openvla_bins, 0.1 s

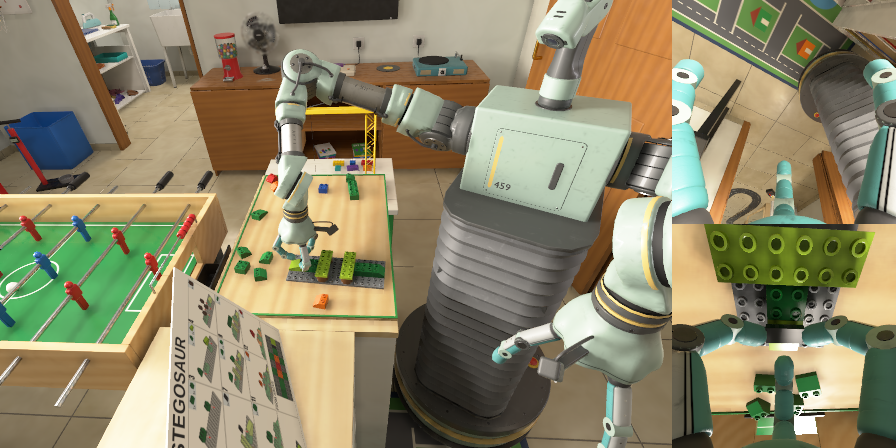R -97 97 956, -1 78 62, -59 50 -63, 30, tips 0 -25 133, 22 13 133, -16 9 129. L 291 202 444, 5 78 62, -84 -31 45, 142, tips 0 82 147, 71 -41 147, -71 -41 147. Base. Camera 708, -5 -78 -62

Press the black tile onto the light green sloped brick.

128 129 129 128 128 128 27 128 128 128 128 128 128 128 128 128 128 128 128 128 128 128 255 128 128 128 128 128 128 128 128 128 128 128 128
